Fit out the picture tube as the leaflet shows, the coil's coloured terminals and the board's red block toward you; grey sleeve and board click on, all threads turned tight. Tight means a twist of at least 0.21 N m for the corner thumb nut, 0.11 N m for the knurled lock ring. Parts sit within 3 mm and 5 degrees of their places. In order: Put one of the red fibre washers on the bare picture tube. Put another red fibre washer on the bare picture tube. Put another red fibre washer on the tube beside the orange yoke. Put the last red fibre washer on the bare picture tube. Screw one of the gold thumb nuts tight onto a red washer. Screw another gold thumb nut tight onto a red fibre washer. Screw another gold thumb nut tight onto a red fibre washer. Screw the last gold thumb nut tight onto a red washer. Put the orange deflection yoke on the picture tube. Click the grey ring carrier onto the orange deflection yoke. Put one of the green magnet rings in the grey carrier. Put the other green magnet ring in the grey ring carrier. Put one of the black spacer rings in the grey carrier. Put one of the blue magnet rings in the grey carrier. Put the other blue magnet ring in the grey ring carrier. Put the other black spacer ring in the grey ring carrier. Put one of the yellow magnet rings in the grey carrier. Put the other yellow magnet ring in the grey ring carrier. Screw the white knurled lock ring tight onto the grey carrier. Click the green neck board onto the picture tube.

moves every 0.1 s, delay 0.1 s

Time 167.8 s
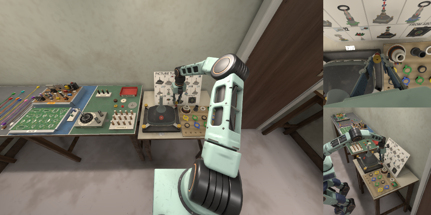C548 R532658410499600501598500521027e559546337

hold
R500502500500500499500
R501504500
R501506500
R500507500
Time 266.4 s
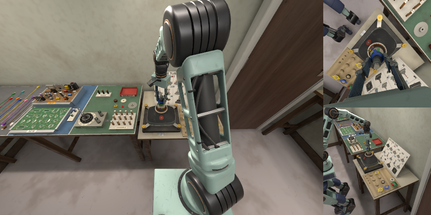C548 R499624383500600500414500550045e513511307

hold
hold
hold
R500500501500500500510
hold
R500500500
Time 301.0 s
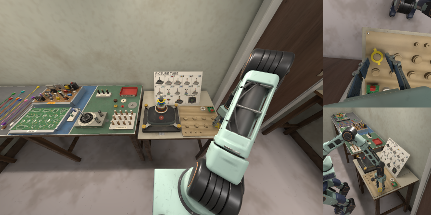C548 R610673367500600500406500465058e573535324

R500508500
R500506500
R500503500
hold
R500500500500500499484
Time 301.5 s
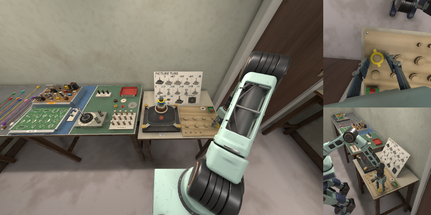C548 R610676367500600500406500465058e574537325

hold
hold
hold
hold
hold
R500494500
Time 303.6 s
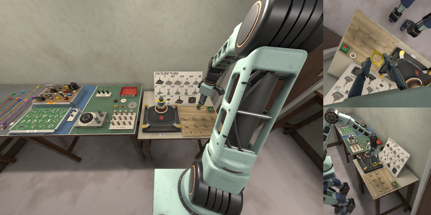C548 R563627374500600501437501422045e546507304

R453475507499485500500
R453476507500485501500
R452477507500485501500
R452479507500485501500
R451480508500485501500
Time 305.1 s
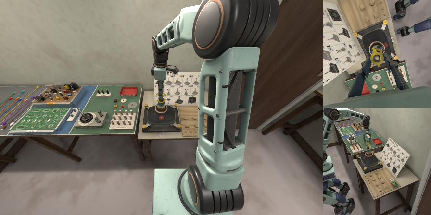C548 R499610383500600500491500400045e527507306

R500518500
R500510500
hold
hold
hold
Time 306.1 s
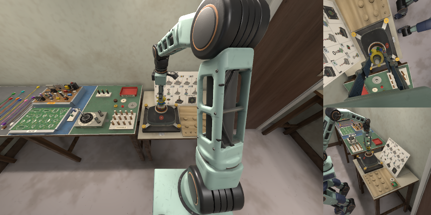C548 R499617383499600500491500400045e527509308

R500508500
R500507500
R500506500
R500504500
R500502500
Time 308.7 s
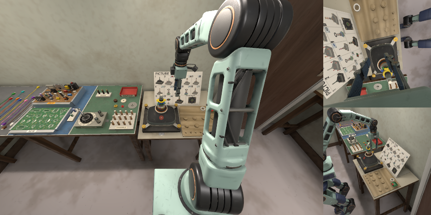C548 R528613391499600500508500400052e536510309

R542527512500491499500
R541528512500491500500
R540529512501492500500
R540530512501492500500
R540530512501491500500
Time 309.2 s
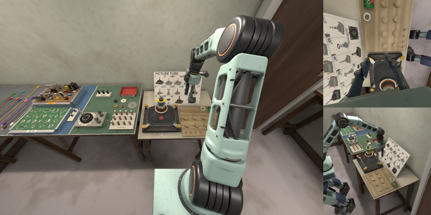C548 R550629398499600500524500403052e547518318

R540531512500491499500
R540531512500491499500
R538532511501491500500
R539533511501491500500
R538533511501492499500
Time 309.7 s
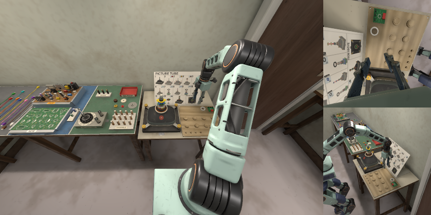C548 R572646404499600500541500409052e559531327

R537534511501493499500
R535533511501495500500
R532532510501496500500
R523527507
R515520504
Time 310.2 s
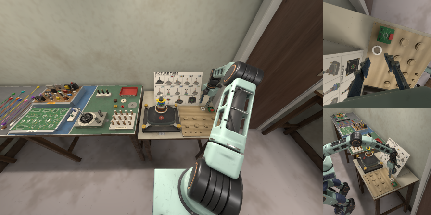C548 R591664409499600500551501414052e571550334

R507510502
hold
hold
hold
R499507500
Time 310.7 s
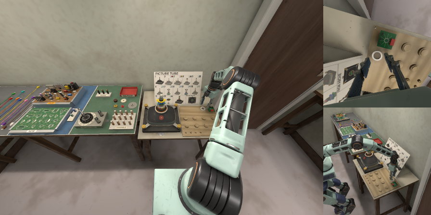C548 R594668410500600501550501414052e573556335

R499514500
R499517500
R500514500
R500511500
R500509500
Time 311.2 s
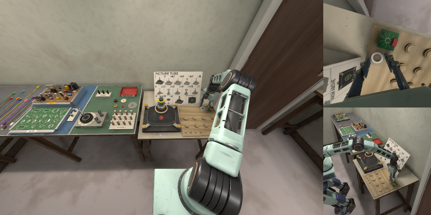C548 R594675410500600501550501414052e573559337

R500505500
hold
hold
R500500500499500500482
hold
hold
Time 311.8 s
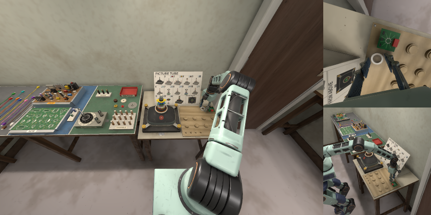C548 R594677410500600500550501414050e573561337

hold
hold
hold
hold
hold
R500494500
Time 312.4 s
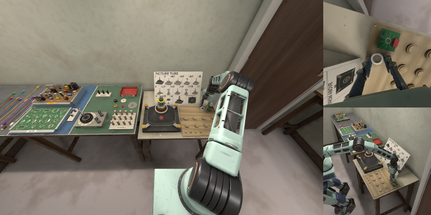C548 R594677410500600500550500414041e573562337

R500487500
R499477500500499500500
R495468499
R487460496500496500500
R478455494500492500500
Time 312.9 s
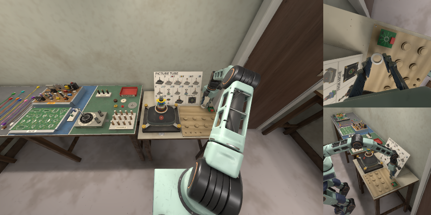C548 R592665409500600501552501414041e572555335

R472456492500487500500
R467458490499483500500
R463462489499480500500
R461464489499479500500
R460466488499479501500
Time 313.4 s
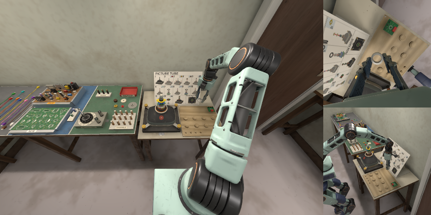C548 R575642405501600501575500434041e565534327

R458467488499479501500
R457469488499479501500
R457471487499480500500
R456472487500480500500
R455473487500479501500
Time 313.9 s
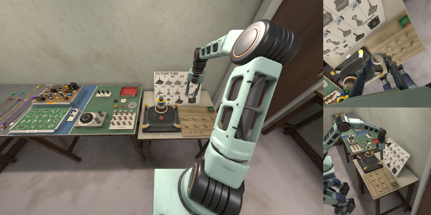C548 R551625398501600501595500468041e557520318

R454474487499479501500
R455475487499480500500
R453476487499479500500e482488489
R453478486500479501500
R452480486500481501500
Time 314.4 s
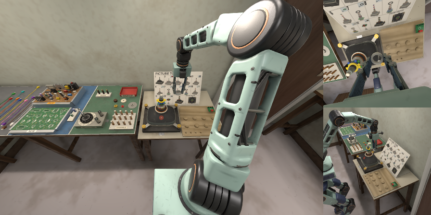C548 R526611391500600501600500508041e548512311

R452481486499483500500
R455486487499487500500
R462492489500492501500
R473500492500496501500
R483509495
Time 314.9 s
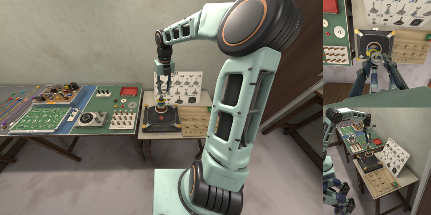C548 R502603384500600501595500532041e541509308

R493516498
R499519500
R500519500500499500500
R500518500
R500511500
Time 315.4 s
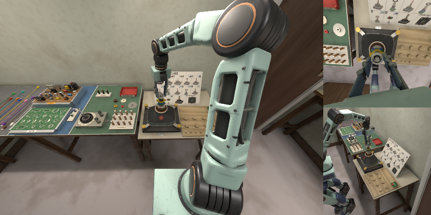C548 R499613383500600500594500533041e539511311

hold
hold
R501501500
R501502500
R500504500
R500505500
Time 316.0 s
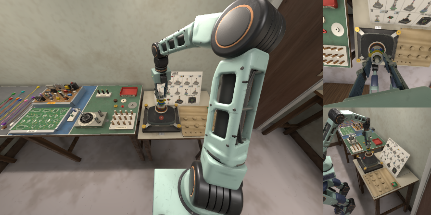C548 R500615383500600500594500533041e539511312

R500506500
R500506500
R500506500
R500505500
hold
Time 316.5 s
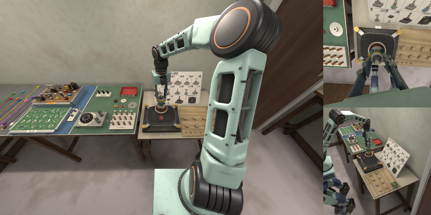C548 R499618383500600500594500533041e540512313

hold
R500501500500522500500
R500501500501545500500
R500501500501552500500
R500501500500552500500
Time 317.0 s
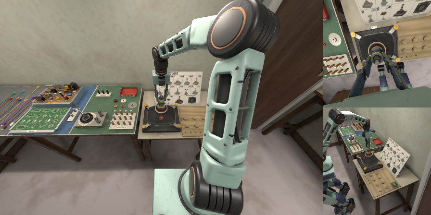C548 R499618383500600501600500501041e537511312

R500501500500552500500
R501501500500553500500
R501501500500552500500
R501501500500552500500
R501501500500552500500
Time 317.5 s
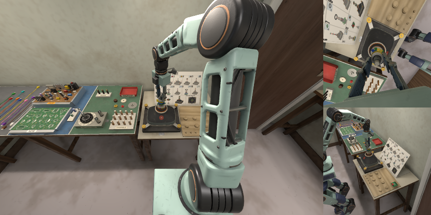C548 R499618383500600501555501416041e531510310

R501501500500553500500
R501501500500553499500
R501501500500552499500
R501501500500552500500
R501501500500553500500
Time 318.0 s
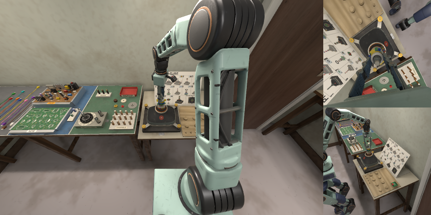C548 R499619383500600500460500408041e525509308

R501501500500552499500
R500501500500553499500
R500501499500552500500
R500501499500552500500
R500501499499552499500
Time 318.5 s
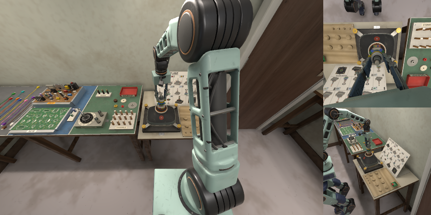C548 R499619383499600500401499484041e520509307

R500501500499553500500
R500501499500552500500
R500501499500551499500
R500501500500552500500
R500501500500549500500
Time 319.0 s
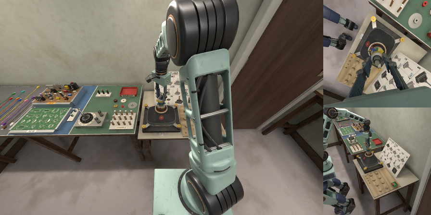C548 R500619383499600500433499574041e514509305

R500501500500530500500
R500501500500510500500
hold
hold
R500501500500500500510
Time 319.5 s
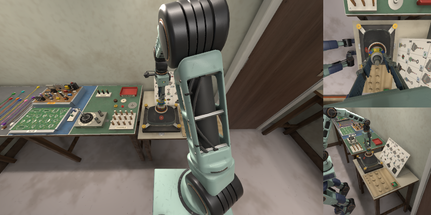C548 R500619383499600501474499597041e511510305

hold
hold
hold
R500500500500496500500
R500500500500478500500
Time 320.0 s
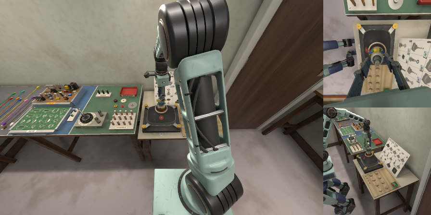C548 R500619383499600500474499597051e511510305

R500499500500458500500
R500499500500450500500
R500500500500448500500
R500500500500448500500
R500500500500448500500
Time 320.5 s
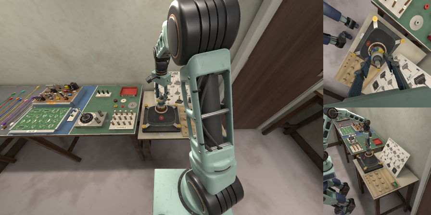C548 R499619383499600500417499556051e516509306

R500500500500449500500
R500500500500449500500e506500502
R500499500500449500500
R500499500500448500500
R500500501500448500500
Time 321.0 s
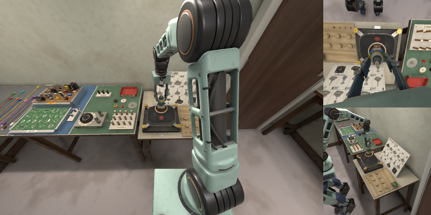C548 R499619383500600500408500462051e520509307

R500500500500449500500
R500500500500449500500
R500500500500449500500
R500500500500448500500
R500500500500448500500
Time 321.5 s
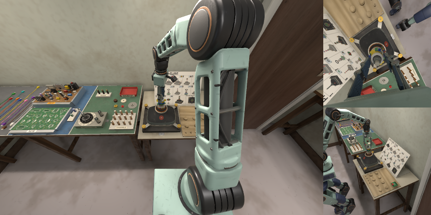C548 R499619383500600500480500402051e526509309

R501500500500449500500
R500500500500448500500
R500500500500448500500
R500500500500448500500
R500500500500449500500
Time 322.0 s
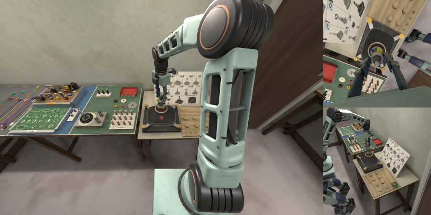C548 R499619383500600500571500430051e532510310

R500500500500449500500
R500500500500448500500
R500500500500452500500
R500500500500471500500
R500500500500490500500
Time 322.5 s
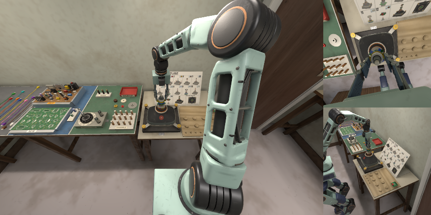C548 R499618383500600501598500518051e539512313

hold
hold
R501500500500501500483
hold
R500500500
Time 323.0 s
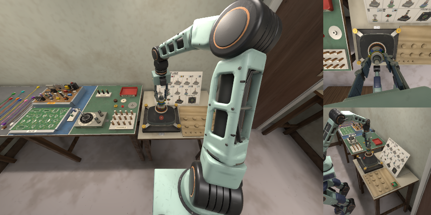C548 R500618383500600501597500526043e539512313

hold
hold
hold
R500500500500503500504
R500500500500522500500
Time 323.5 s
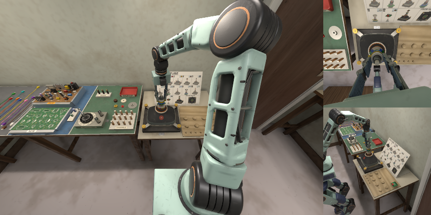C548 R499618383500600501597500526041e539512313

R500500500500543500500
R500500500500553500500
R501501500500555500500
R501501500500555500500
R501501500500554500500
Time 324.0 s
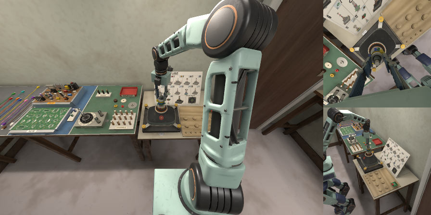C548 R499618383500600501583501445041e534511311

R501501500500554500500
R501501500500554500500
R501501500500554500500
R501501500500554499500
R501501500500554499500
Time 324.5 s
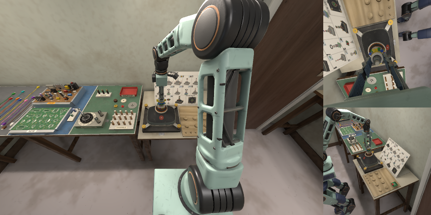C548 R499618383500600500496500400041e528509309

R501501500500554500500
R501501500500555500500
R501501500500554499500
R500501500500554499500
R500501500500555500500
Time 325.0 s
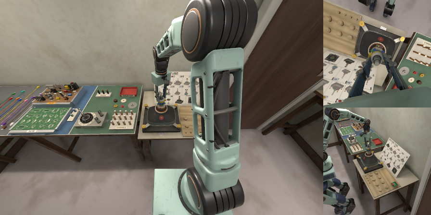C548 R499619383500600500412500452041e522509308

R500501500500554500500
R500501500500554500500
R500501499500554500500
R500501500500554500500
R500501500499554500500e485502497
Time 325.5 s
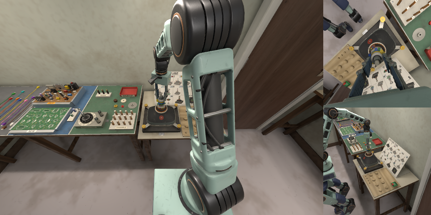C548 R499619383499600500414499551041e516509306

R500501500499553500500
R500501500500554499500
R500501500500554499500
R500501500500554499500
R500501500500555500500
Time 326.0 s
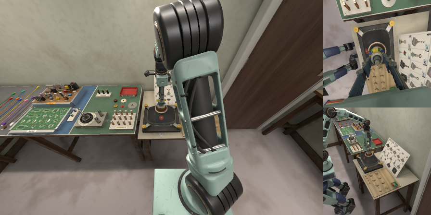C548 R500619383499600501499499600041e509510304

R500501500500553500500
R500500500500549500500
R500500500500531500500
R500500500500511500500
hold
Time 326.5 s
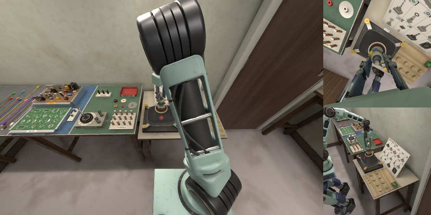C548 R500619383499600501570500571041e503511303

hold
R500500500500500500510
hold
hold
hold
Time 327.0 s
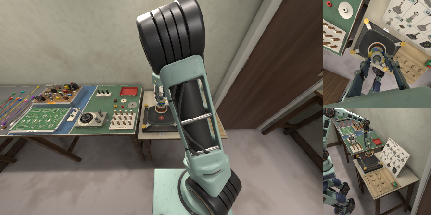C548 R500619383500600501571500571051e503511303

R500500500500488500500
R500500500500468500500
R500500500500455500500
R500500500500450500500
R500500500500450500500
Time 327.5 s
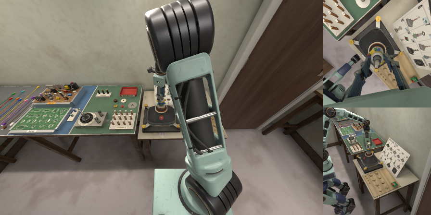C548 R499619383499600501527500596051e506511304

R500500500500451500500
R500500501500450500500
R500500501500450500500
R500500500500450500500
R500500500500449500500
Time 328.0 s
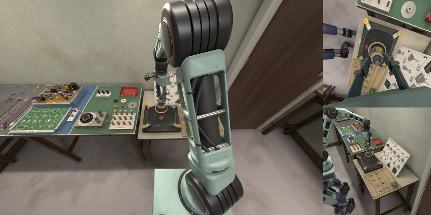C548 R500619383500600500438499578051e512510305

R500500500499450500500
R500500500499450500500
R500501500500451500500
R500500500500450500500
R500500500500450500500
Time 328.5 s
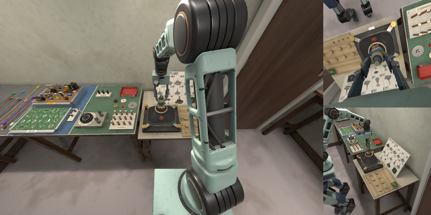C548 R500619383500600500400500494051e518509307

R500500500500450500500
R500500499500450500500
R500500500500450500500
R500500500500451500500
R500500500499450500500
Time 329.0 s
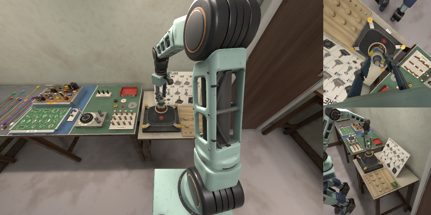C548 R500619383500600501447501415051e524509308

R500500500499450500500
R500500500500450500500
R500500500500462501500
R500500500500482501500
hold
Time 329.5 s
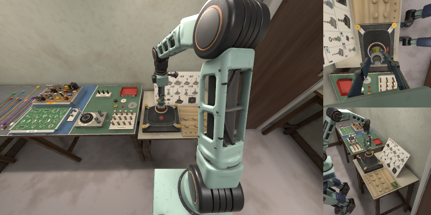C548 R499619383500600500525500403051e529510310

hold
hold
hold
R500500500500500500483
hold
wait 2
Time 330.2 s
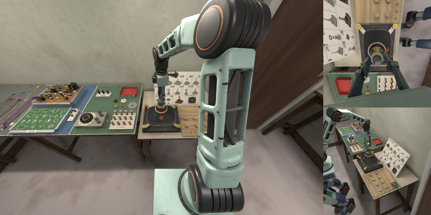C548 R500619383500600500526500404044e529510310

hold
hold
R500500500500512500500
R500500500500533500504
R500500500500548499500
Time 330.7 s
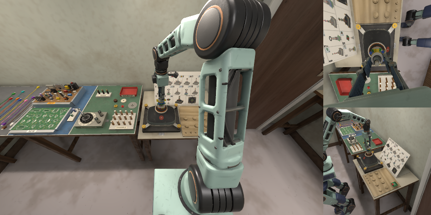C548 R499619383500600500519500402041e529510310

R500501500500553499500
R500501500500553500500
R500500500500553500500
R500500500500553500500
R500500500500554500500
